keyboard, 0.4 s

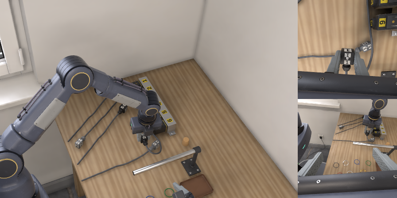R 101 1045 563, -41 51 76, 83 -12 54, 110. L 67 1282 951, -3 100 8, 96 1 28, 27. Camera 1376, 5 74 67, 100 -7 0

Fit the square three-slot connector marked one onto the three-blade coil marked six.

L> d21 r9 w30 e17 x27
